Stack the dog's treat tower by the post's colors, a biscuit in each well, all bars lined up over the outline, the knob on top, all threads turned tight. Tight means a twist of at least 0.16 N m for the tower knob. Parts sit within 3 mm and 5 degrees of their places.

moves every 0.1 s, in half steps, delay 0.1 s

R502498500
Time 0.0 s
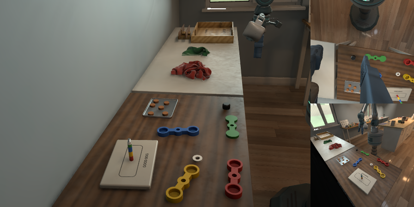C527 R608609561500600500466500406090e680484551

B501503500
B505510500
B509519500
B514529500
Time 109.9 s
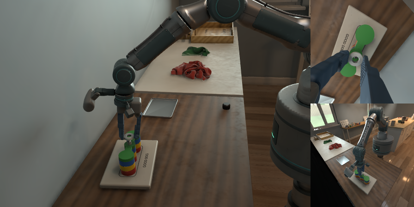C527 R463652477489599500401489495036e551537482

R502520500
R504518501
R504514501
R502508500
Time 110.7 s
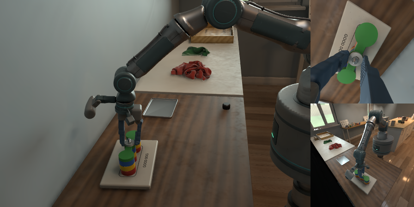C527 R463657477489599500401489495040e549540482

hold
hold
R503494503
R501484502
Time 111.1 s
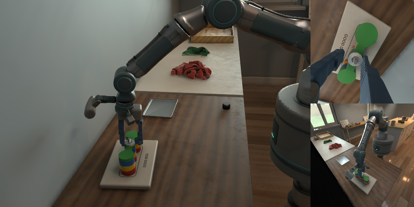C527 R463657477489599500401489495048e549540482

R501472504
R515462516498504500500
R535460533498510500500
R559466555498516500500
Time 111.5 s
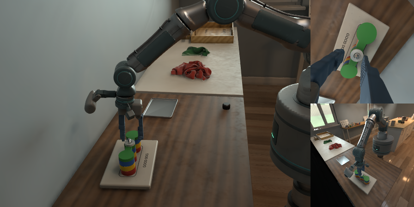C527 R467650481489599499401489499048e552534484

R576476570499520498500
R584486578499522496500
R586494580501522496500
R586498580501522496500
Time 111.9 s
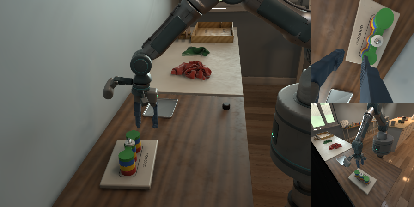C527 R482648495490600500401490513048e560522492

R586500578501520496500
R584502580499520498500
R584506580499522498500
R586508580501522496500
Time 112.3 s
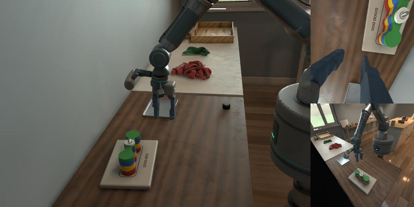C527 R502649514492600501405492531048e568514501

R586508578501522496500
R584508578501520496500
R584510578501520496500
R584512578501522496500
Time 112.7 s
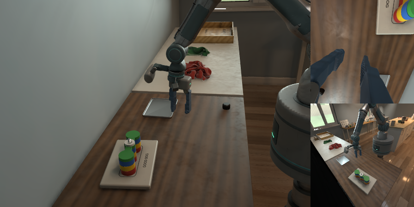C527 R519652531494600502411494545048e574510510

R584512578499522496500
R584514578499522498500
R586514578500522498500
R584514576501520496500
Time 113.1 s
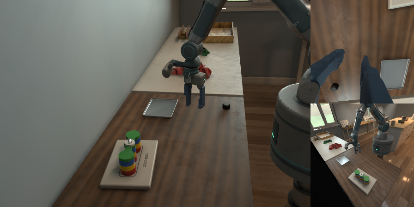C527 R537655547496600501419496559048e581509521

R583516576501520496500
R583518576501522496500
R584518578501522496500
R584520576499520498500
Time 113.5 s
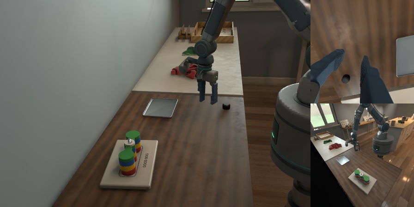C527 R552659562498600501428498570048e588510533

R583522576499520498500
R581524575500522498500
R579526573501522496500
R574528567501520496500
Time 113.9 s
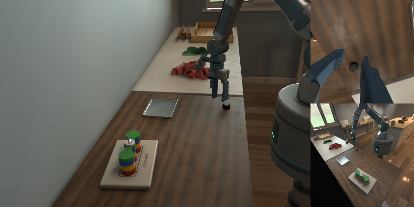C527 R569664578499600500440499580048e596514546

R564530559500516498500
R542532537500510498500
R521532517
R505520503502502499500
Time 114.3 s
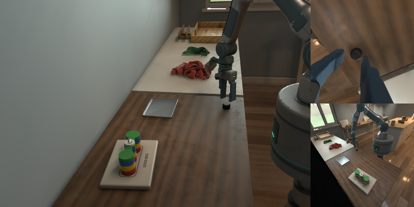C527 R579672587500600499447501585048e600520555

hold
hold
hold
hold
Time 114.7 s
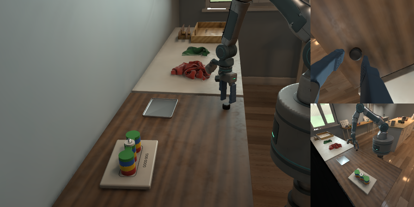C527 R579672587500600500447500585048e599521555

hold
hold
R501498496
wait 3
R499512496
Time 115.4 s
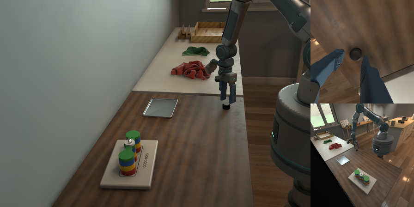C527 R579673587500600500447500585048e599521555

R496528493500500502500
R498536493
R500530498
R502516499
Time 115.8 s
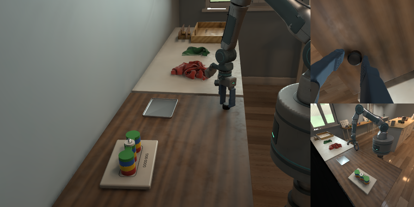C527 R578680586500600500447500585048e597526558

R500504498
hold
hold
R500496498500500500477
hold
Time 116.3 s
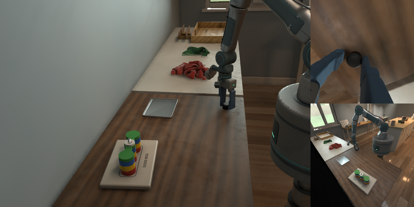C527 R578680586500600500447500585048e597527559

hold
hold
hold
hold
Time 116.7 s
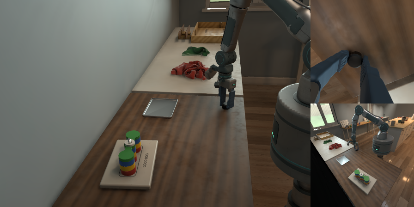C527 R578680586500600500447500585037e597527559

R500496498
R501482496500496500500
R496468493500488500500
R477460476500464500500
R459462457500438500500
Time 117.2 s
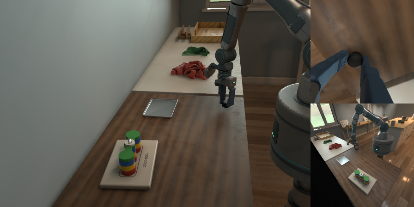C527 R576675584500600500437500578037e597523555

R444464443500420500500
R439468438500412500500
R437470437500408500500
R437472435498406501500
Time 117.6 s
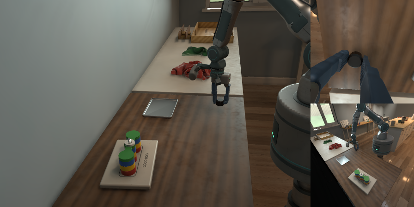C527 R564669572501600501403501526037e589517544

R435472435498406501500
R435474435498408501500
R435476437498408501500
R435476437498406500500
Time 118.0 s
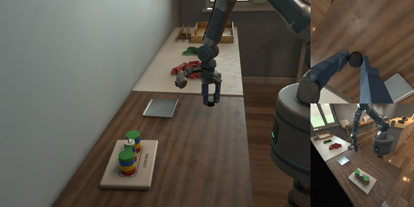C527 R550664559500600500409500458037e583514533

R435476435498406500500
R435476435498408501500
R435478437498408501500
R437478437500406502500
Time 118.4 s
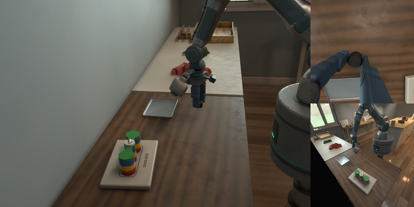C527 R534659544501600500465500406037e577513523

R437480437500406500500
R437480435498406500500
R435480435498408500500
R435480437498408501500
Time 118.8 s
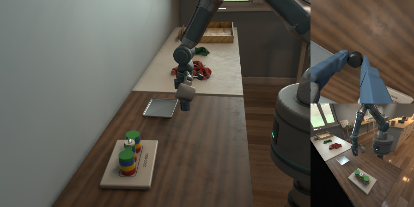C527 R520655531501600500533500406037e572513513

R437480437500406502500
R437480437500406500500
R437482437500406500500
R437484437498406500500
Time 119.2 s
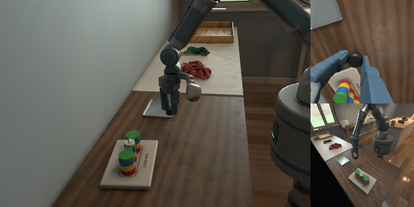C527 R508652519501600501581500441037e568515505

R437484437498408501500
R437482437500408502500
R437484437500406502500
R437484437500406500500
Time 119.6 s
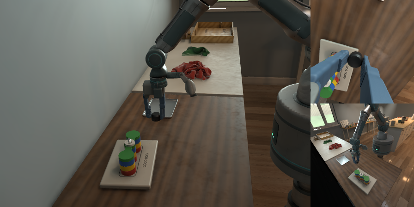C527 R492648504500600500599500515037e563519497

R437486437500406500500
R437486437500406502500
R438488440498408501500
R438488440498408501500
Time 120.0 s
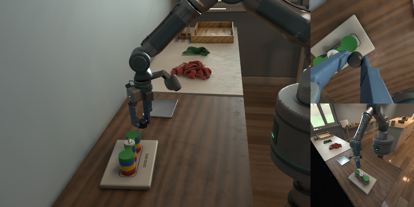C527 R480646492501600500573499569037e557526490

R442492443498414501500
R451498449500424502500
R465508465500444502500
R480514479500464502500
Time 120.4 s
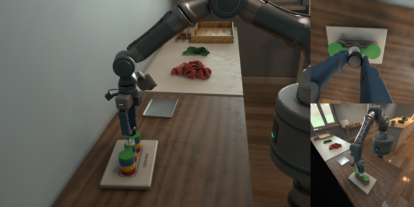C527 R468647481501600500523500597037e552535484

R492510492500484502500
R499500498500494502500
hold
hold
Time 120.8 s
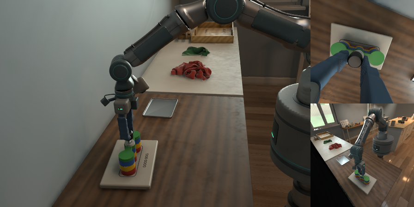C527 R468648480500600500518500598037e551537484

R503498503
hold
R503498503
R505496505
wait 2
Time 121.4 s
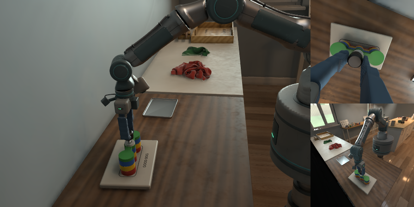C527 R468648481500600500518500598037e551537484

hold
R503504503
R505510503
R505514503
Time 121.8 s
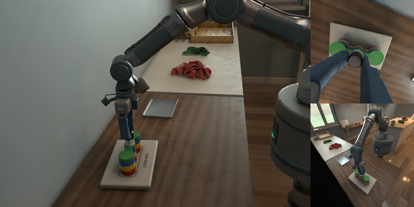C527 R468650481500600500518500598037e551537484

R503512503
R502514500
R504514501
hold
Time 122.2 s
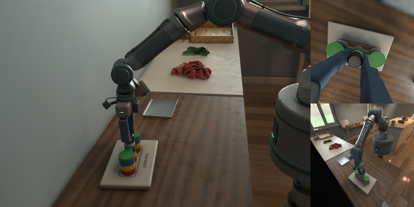C527 R468652481500600500518500598037e550539484

hold
R508504502500524500500
R511504498500550500500
R515504496500580500500
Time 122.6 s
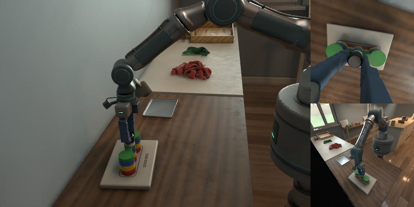C527 R469652481499600500541500591037e550538484

R516504494500600500500
R517504490500612500500
R513504487500614500500
R510504484498612500500
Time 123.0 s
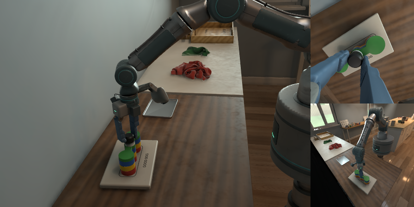C527 R471653479499600501590500543037e551536483

R508504483498612500500
R504504484498614500500
R500504484498614500500
R496502485500612502500
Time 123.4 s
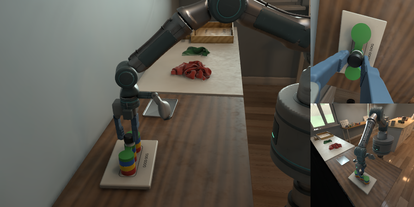C527 R471653475500600501588500453037e551537481

R493502486500612502500
R490502489500614502500
R487502493500614502500
R486502497500612502500
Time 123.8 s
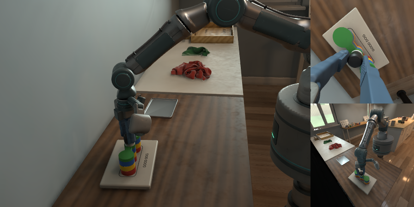C527 R469653472501600500526500403037e550539479

R486502499500612502500
R485502503501614502500
R486502507501614502500
R487502511501612502500
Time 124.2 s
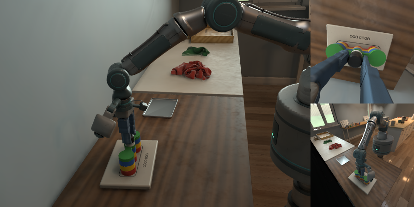C527 R465653473501600499447500415037e548543480

R490502514501612502500
R492500517502614500500
R496500517502614500500
R499500520502614500500
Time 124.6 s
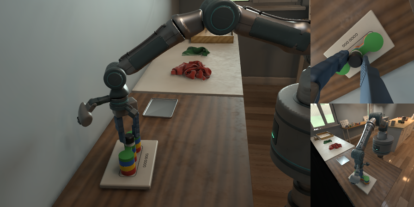C527 R463653476500600499402500482037e547545481

R504500519502612500500
R507500520502612500500
R510500519502612499500
R514500518502614499500
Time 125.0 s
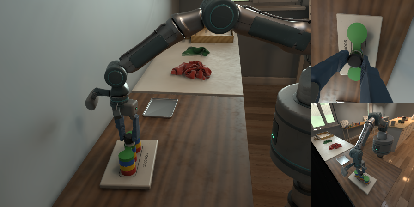C527 R463653479500600499414500551037e548544483

R515500514502610499500
R516500510502590499500
R513500507502564499500
R509500504500536498500
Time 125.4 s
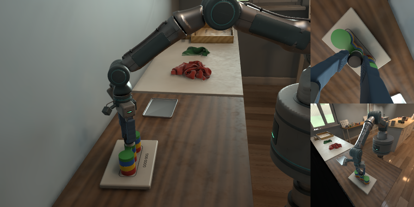C527 R466653481500600499467500594037e549541484

hold
hold
hold
R504500501500498500511
hold
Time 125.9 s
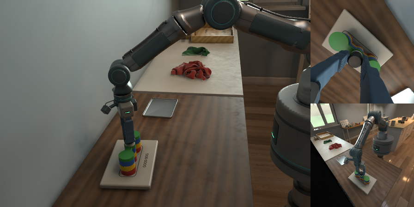C527 R466653481500600499470501595037e549541484

R504500501
hold
R501496502502494500500
R499498506500482500500
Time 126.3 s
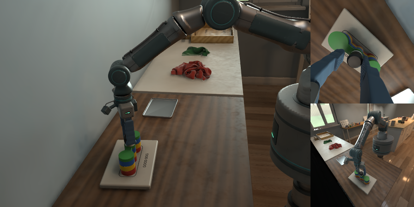C527 R466653481500600500469500595048e549542484

R495500503500456500500
R488500497500420500500
R489498487500394500500
R490496483500386500500
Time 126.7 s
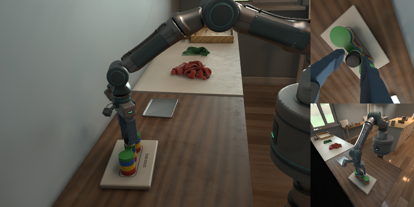C527 R464654481500600500432500573048e547545484

R494496482498386501500
R496496481498386500500
R501498480500386500500
R505498479500386502500
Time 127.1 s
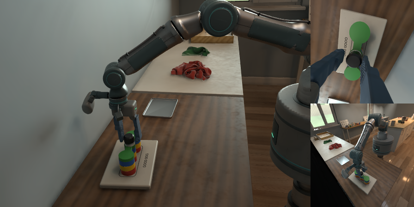C527 R462654476501600501401501488048e547547481

R512496482498388501500
R516494485498388500500
R517496488498386500500
R519498488500386500500
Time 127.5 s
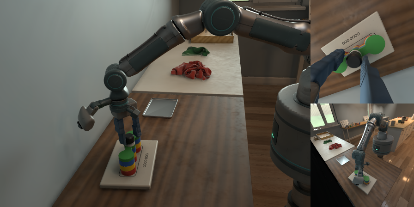C527 R464654472500600500443500418048e548544480

R524498494500386500500
R526496496500386500500
R524494502498386500500
R523496508499386498500
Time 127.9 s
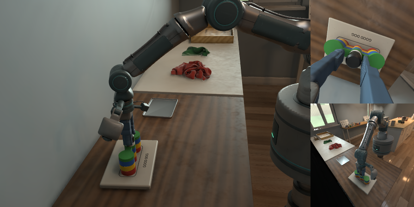C527 R468654471499600500512501401048e550539479

R521498513500386498500
R519498515500388498500
R517496516500388500500
R511496521500386500500
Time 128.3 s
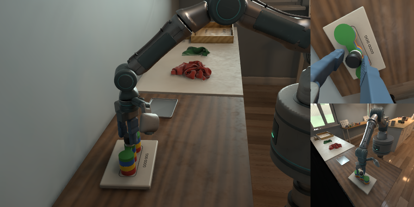C527 R472654474500600500582500442048e551536480

R509496523500386500500
R505498524500386498500
R500498518500402498500
R497498512500430500500
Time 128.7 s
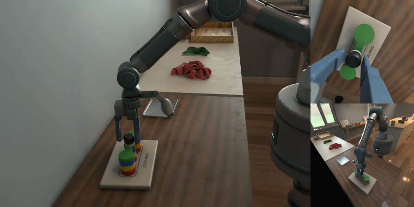C527 R473654478500600500598500522048e551536483

R496496507500460500500
R501496504500484500500
hold
hold
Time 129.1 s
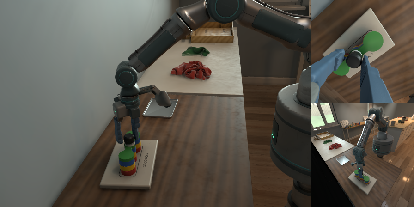C527 R472654479500600500589500546048e551536483

R502496500
hold
hold
R502496499
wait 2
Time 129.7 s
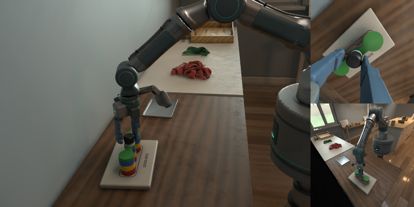C527 R472654479500600500589500546048e551536483

hold
R502496500500500500477
hold
hold
hold
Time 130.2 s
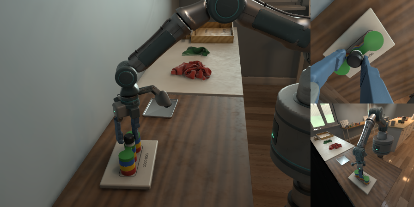C527 R472654479500600500589500546037e551537483

hold
hold
R504496501500512502500
R505496497500534502500
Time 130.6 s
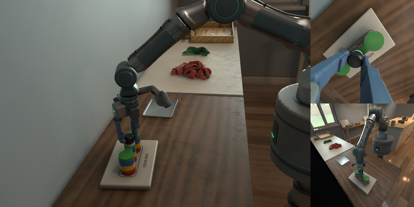C527 R472654478500600500590500543036e551537483

R504496493500562502500
R503496488500590502500
R501496486500606502500
R497496485500610502500
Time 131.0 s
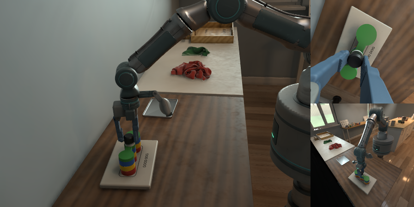C527 R472654475500600501597500475036e551537481

R495496486500610502500
R493496488500610502500
R490496489500610502500
R489496493500610502500
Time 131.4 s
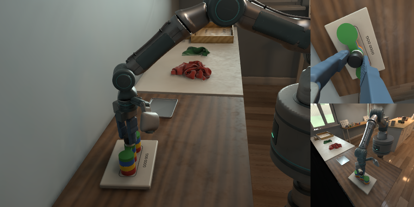C527 R470654473501600500557500418036e550539480

R486496497501610502500
R488496499501610502500
R487496503501610502500
R488496505501610502500
